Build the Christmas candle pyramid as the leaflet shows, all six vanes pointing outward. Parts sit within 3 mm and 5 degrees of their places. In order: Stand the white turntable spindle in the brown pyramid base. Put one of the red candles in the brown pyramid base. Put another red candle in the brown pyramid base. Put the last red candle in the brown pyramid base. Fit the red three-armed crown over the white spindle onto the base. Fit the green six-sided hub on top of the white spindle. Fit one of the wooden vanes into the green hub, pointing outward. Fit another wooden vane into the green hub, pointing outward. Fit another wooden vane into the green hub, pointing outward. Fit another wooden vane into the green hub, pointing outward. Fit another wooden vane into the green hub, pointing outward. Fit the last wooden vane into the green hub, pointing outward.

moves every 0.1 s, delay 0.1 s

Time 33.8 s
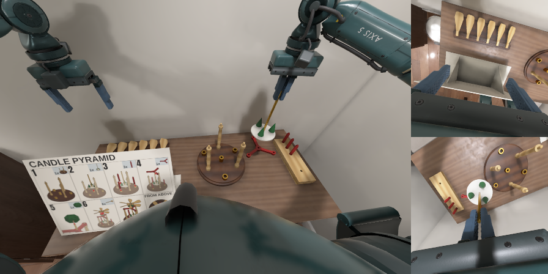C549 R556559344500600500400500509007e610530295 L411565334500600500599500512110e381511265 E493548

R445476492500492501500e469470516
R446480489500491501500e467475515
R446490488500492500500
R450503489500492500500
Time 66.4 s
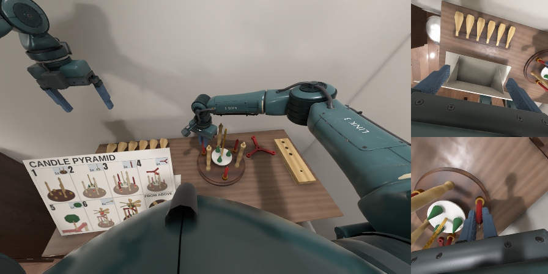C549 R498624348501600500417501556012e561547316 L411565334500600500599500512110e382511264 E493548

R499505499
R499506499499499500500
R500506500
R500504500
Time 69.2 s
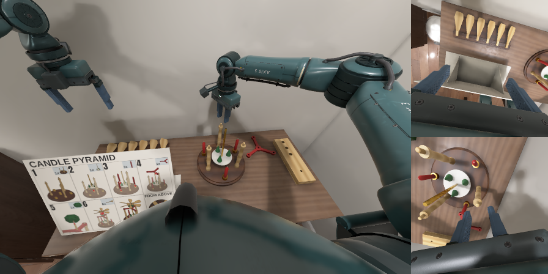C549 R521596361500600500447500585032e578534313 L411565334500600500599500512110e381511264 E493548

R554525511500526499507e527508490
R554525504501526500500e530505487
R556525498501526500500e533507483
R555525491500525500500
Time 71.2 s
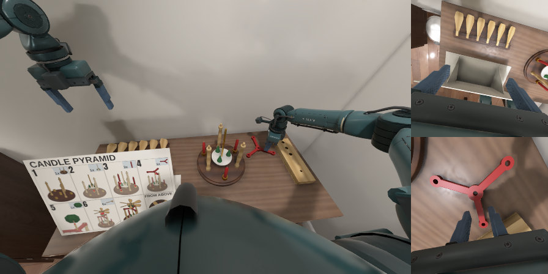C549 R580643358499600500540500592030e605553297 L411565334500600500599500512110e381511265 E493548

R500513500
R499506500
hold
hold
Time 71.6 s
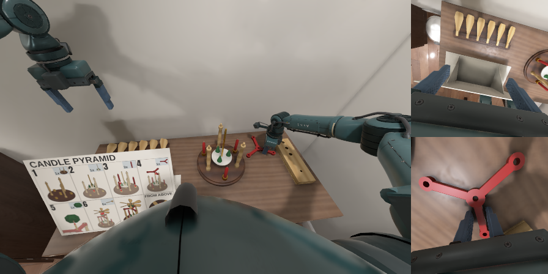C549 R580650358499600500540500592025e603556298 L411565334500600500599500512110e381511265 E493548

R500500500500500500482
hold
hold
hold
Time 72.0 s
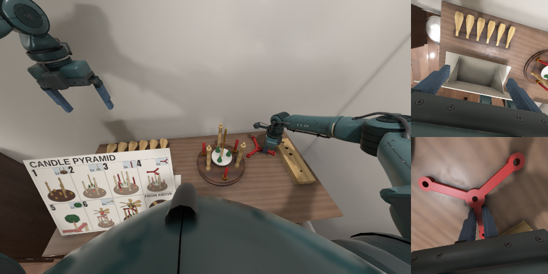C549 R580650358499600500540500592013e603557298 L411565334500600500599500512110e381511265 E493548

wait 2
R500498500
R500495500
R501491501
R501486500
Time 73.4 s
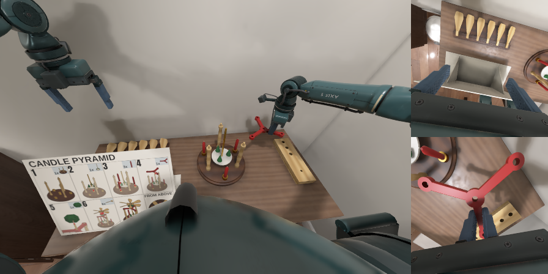C549 R573608355499600501540500592013e612537293 L411565334500600500599500512110e382511264 E493548

R462457485
R458462483
R453468481
R451473480e480483515
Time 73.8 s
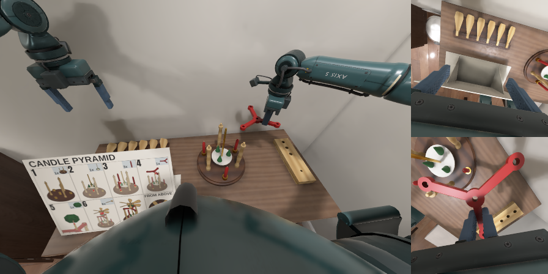C549 R557589348499600500540500591013e610530295 L411565334500600500599500512110e382511264 E493548

R450479479e478486516
R452487479499500500500e477490516
R460504483
R470518487
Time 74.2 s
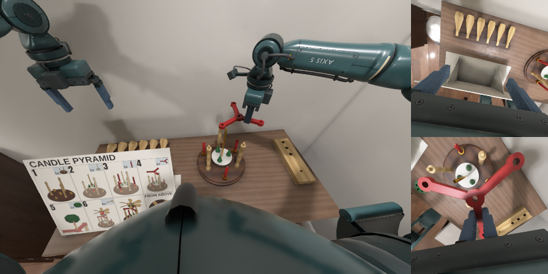C549 R535580339500600500540500592013e600525302 L411565334500600500599500512110e382511265 E493548

R484519493
R495512498
R500506500
hold
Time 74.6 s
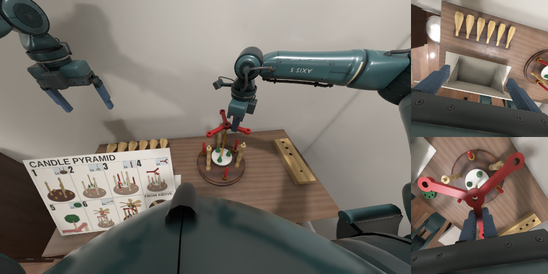C549 R527586335500600499540500591013e595527306 L411565334500600500599500512110e382511264 E493548

hold
hold
R500500499
R500501498
R500503499
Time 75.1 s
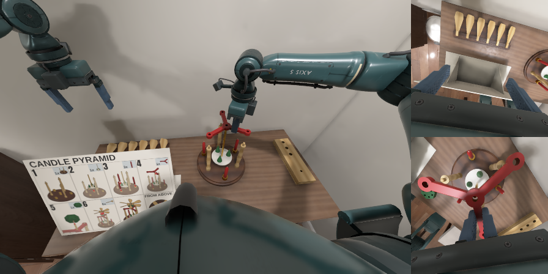C549 R527587335500600499540500592013e595527306 L411565334500600500599500512110e382511264 E493548

R500505500
R500506500
R500506500
R500506500
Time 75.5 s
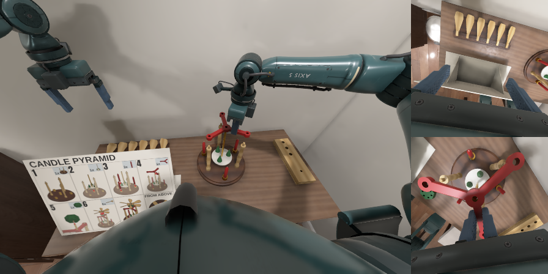C549 R527589335500600499540501591013e595528306 L411565334500600500599500512110e382511264 E493548

R500505500
R500505499
R500506499
R500506500
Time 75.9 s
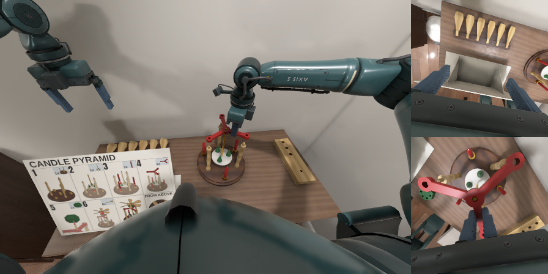C549 R527592335500600499540501592013e595529306 L411565334500600500599500512110e382511264 E493548

R500505501
R500505500
R500506500
R500506500
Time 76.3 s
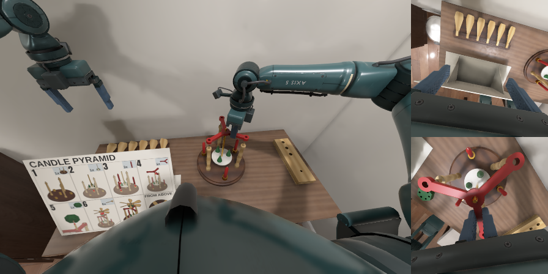C549 R527594335500600499540500591013e595530306 L411565334500600500599500512110e382511264 E493548

R500505500
R500505500
R500505500
R500506500
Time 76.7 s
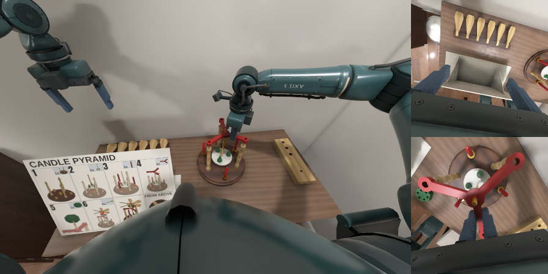C549 R527597335500600499540501591013e595532306 L411565334500600500599500512110e382511264 E493548

R500506500
R500505500
R500505500
R500506500
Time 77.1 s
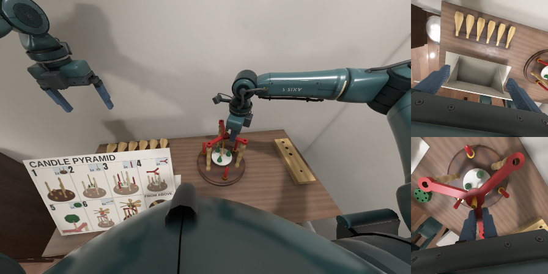C549 R527599335500600500540500591013e595533306 L411565334500600500599500512110e382511264 E493548

R500506500
R500505500
R500505500
R500505500
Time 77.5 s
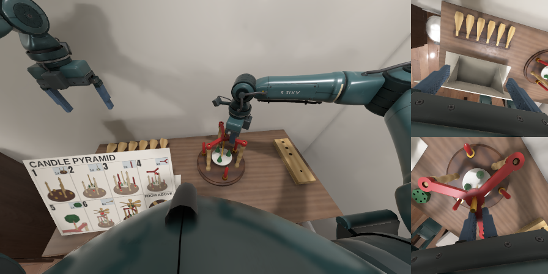C549 R527602335500600499540500591013e595534307 L411565334500600500599500512110e382511264 E493548

R500505499
R500504499
hold
hold
R500501500500500500513
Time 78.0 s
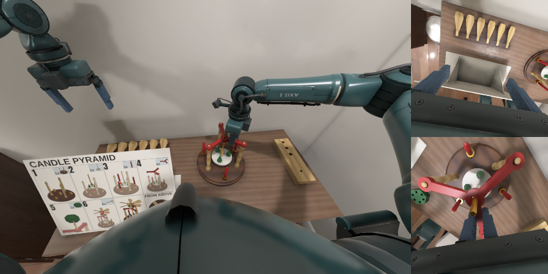C549 R527603335500600500540500591013e595535307 L411565334500600500599500512110e382511265 E493548

hold
hold
hold
R500499500
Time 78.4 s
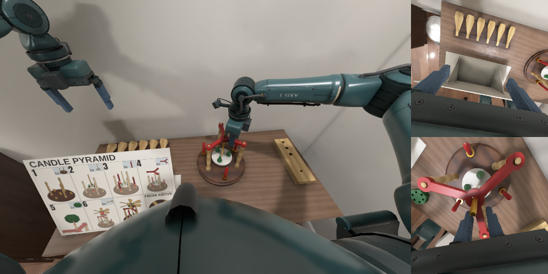C549 R527604335500600500540500591026e595535307 L411565334500600500599500512110e382511264 E493548

R500497500
R500492500
R500488500
R496483494500502500508
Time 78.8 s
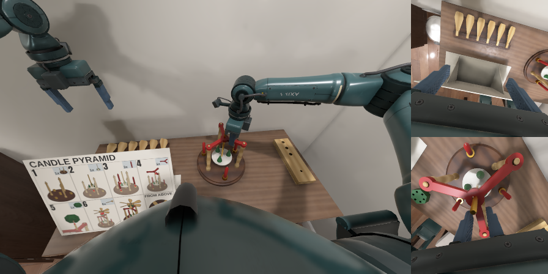C549 R527602335500600500540500591026e595534307 L411565334500600500599500512110e382511264 E493548

R489478483500507500500e498485500
R482485471500512500516
R476506462500516500500
R474524458500517500512
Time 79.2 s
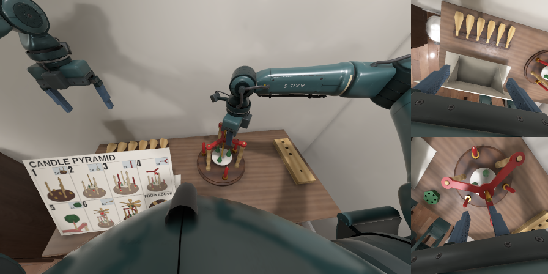C549 R523594328500600500549500587042e593529307 L411565334500600500599500512110e382511265 E493548

R475533459500516500500
R475536460500516501511
R476537461500516501500
R477538463499516501510
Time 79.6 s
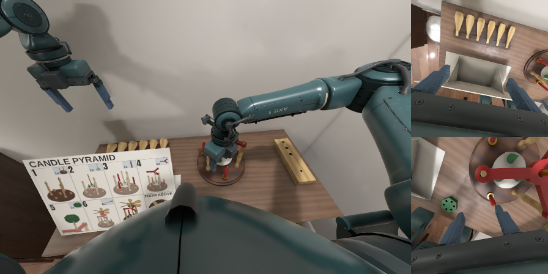C549 R511608310500600500569500572063e584536312 L411565334500600500599500512110e382511265 E493548

R477538463499515501500
R477538464500515500512e466530505
R479537466500514500500e466531501
R482532471500512501500e473528498
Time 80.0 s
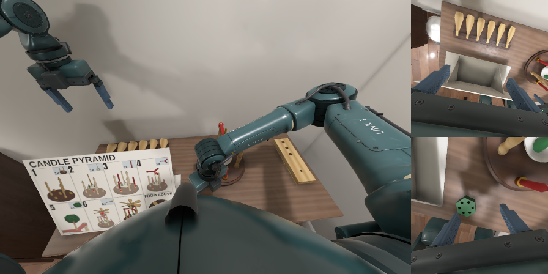C549 R501625293500600500584500554082e569549315 L411565334500600500599500512110e381511264 E493548

R488522480500509501500
R493512489500505500500
R497505496
hold
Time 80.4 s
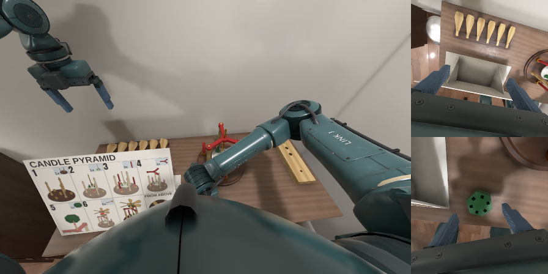C549 R496636284500600500591500542084e560559314 L411565334500600500599500512110e381511265 E493548

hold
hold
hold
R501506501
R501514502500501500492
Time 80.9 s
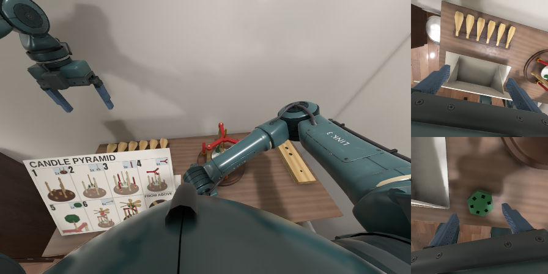C549 R495636284500600500591500542084e560559314 L411565334500600500599500512110e382511265 E493548

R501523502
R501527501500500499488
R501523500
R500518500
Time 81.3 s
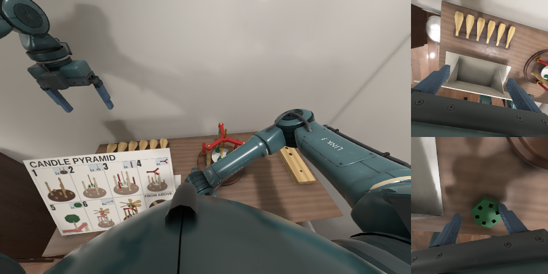C548 R496645285502600501591498541072e559564312 L411565334500600500599500512110e381512265 E493548

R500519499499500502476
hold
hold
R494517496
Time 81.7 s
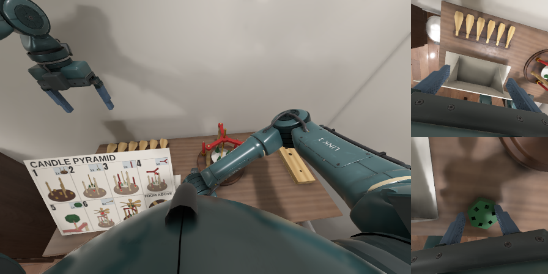C548 R497645286506600504591493541053e557564313 L411565334500600500599500512110e381512265 E493548

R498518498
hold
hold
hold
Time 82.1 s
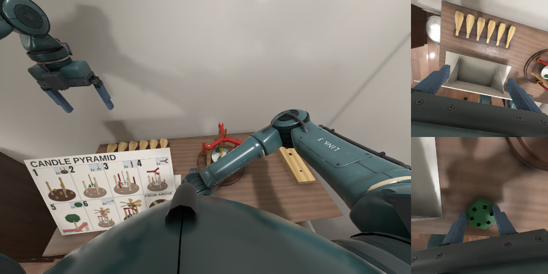C548 R496645286504600503591495542050e557564313 L411565334500600500599500512110e381512265 E493548

hold
R501507499
R501497499497501504519
R501488499e509491503
R500481499499500503529
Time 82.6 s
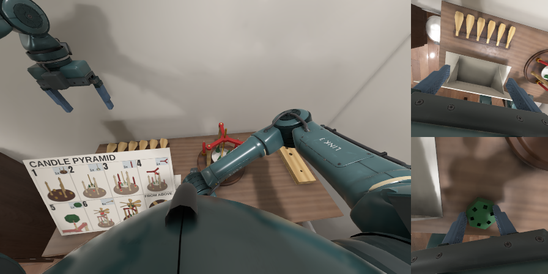C549 R496644285503600501591497541056e559564312 L411565334500600500599500512110e382511264 E493548

R499484499
R499490500
hold
R500499500
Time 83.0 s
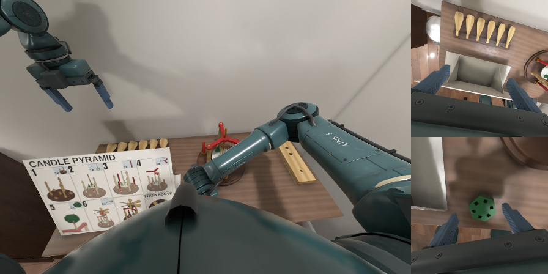C549 R496637285501600501591499541085e560559314 L411565334500600500599500512110e382511264 E493548

R500500500
hold
R501501500
R503506499
R505512498500500500495
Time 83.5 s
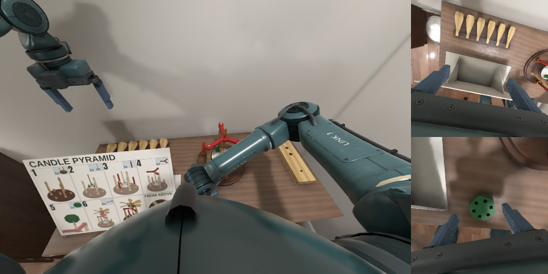C549 R496637285500600501591499541085e560559314 L411565334500600500599500512110e382511264 E493548

R505519498
R503525498
R502521499
R500513499
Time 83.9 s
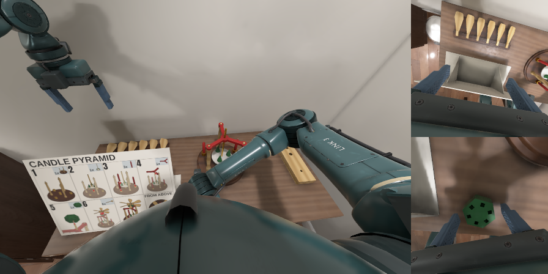C549 R498646284501600500591499541080e561564312 L411565334500600500599500512110e382511264 E493548

R500507500
hold
hold
R500500500500501500469
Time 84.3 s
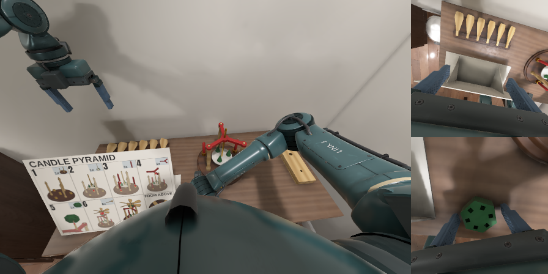C549 R498649284501600501591499541080e561566311 L411565334500600500599500512110e382511264 E493548

hold
hold
hold
hold
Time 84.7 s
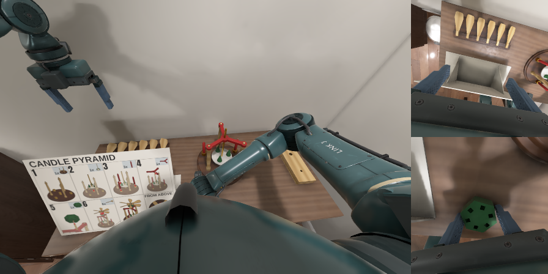C549 R498649284500600501591499541056e561566311 L411565334500600500599500512110e382511264 E493548

hold
hold
R500500500500500500493
hold
R500500500500500500504
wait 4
R500498500
R500496500
R500492500
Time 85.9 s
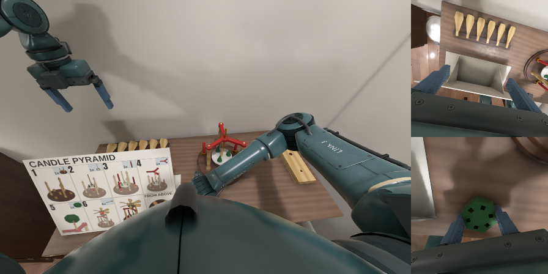C549 R498648284500600501591499541055e561566311 L411565334500600500599500512110e382511264 E493548

R500487501
R501471503e501480506
R502454506
R505447511500502499500
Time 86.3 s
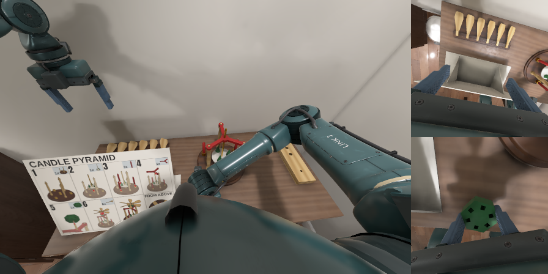C549 R498638285500600501591499541055e562561313 L411565334500600500599500512110e382511264 E493548

R507447517500503499500
R509449523500504500500
R511451528500505500500
R513454532500505500500
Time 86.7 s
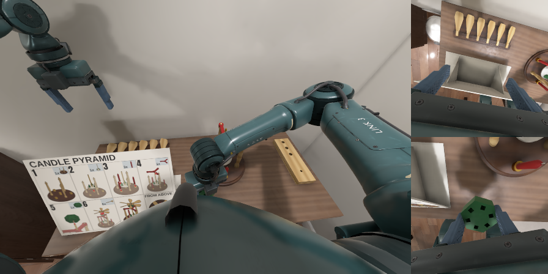C549 R502615293500600501593499536055e569547315 L411565334500600500599500512110e382511264 E493548

R514458536500506499500e524471494 Le500500500
R515461539500506499500e522474493
R515463541500507500500e521480492
R516466542500507500500e519483492
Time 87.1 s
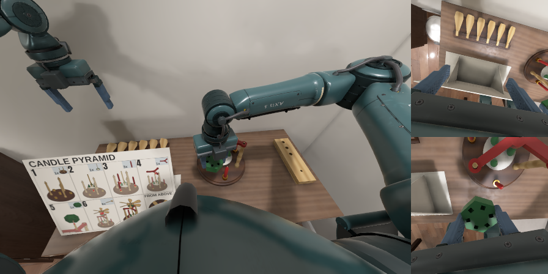C549 R508595309500600501596499527055e581534313 L411565334500600500599500512110e382511264 E493548

R517469543500507500500
R517472543500507500500
R517477543500507500500
R515493538500507500500
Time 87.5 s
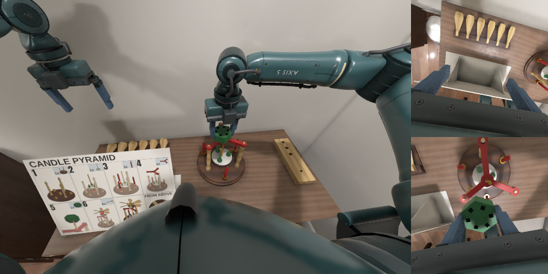C549 R515582328500600500599500517055e587528310 L411565334500600500599500512110e382511264 E493548

R512509530500506500500
R507514517
R502510505
R500505500
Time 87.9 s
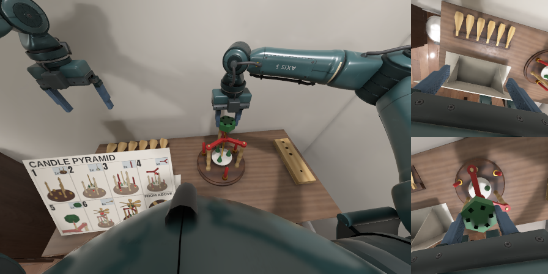C549 R519584338499600499599501510055e588529309 L411565334500600500599500512110e381511264 E493548

hold
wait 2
R500501499
R500503498
R500504498
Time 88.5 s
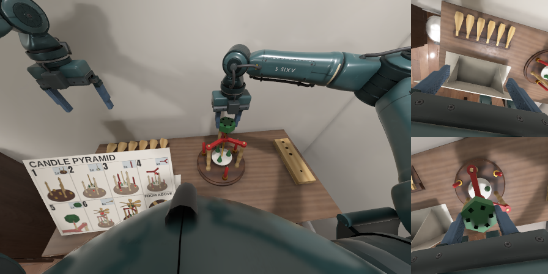C549 R519585338499600500599501510055e589530309 L411565334500600500599500512110e382511264 E493548

R500505499
R500505500
R500505500
R500506500
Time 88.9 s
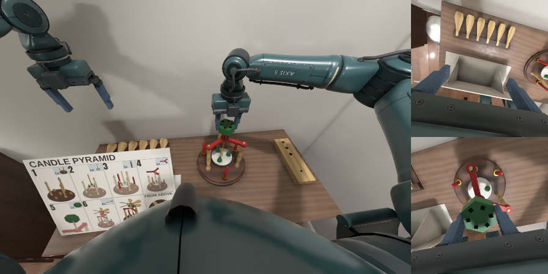C549 R519587338499600500599501510055e589531309 L411565334500600500599500512110e382511264 E493548

R500506500501499500500
R500506500
R500506500500500500500
R500505500
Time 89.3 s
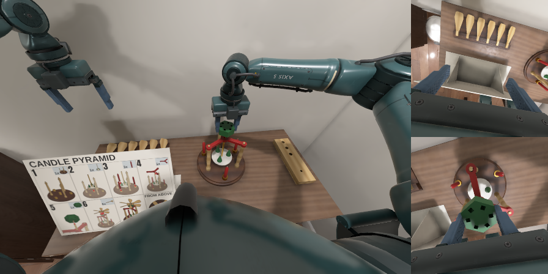C549 R519590338499600501599501511055e589532309 L411565334500600500599500512110e382511264 E493548

R500504500
hold
hold
R500501500500500500515
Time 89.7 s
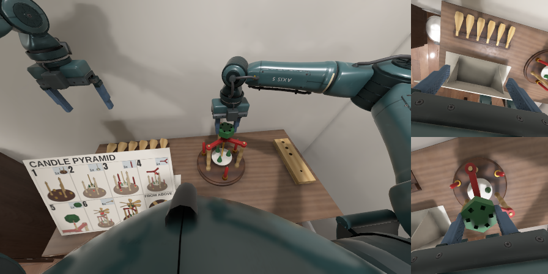C549 R519592338499600500599501511055e589533310 L411565334500600500599500512110e382511265 E493548

hold
hold
hold
R500498500 L501503501
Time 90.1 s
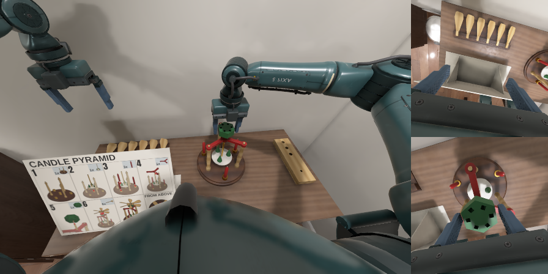C549 R519592338499600500599501511070e589533309 L411565334500600500599500512110e382511264 E493548

R500496500 L504510502
R500491500 L510520505500500500485
R500485500 L516533508
R508480499 L520542511500500500477
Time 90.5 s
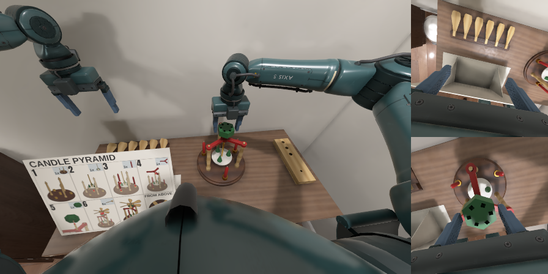C549 R519589338499600500599501511070e589532309 L414572335500600500599500512102e382513266 E493548

R526478497 L522546512e511513520
R543484495 L523547512501500500483e514513522
R553498493 L524547511e515516522
R557509492499500499500 L523547511500500500485e517520523
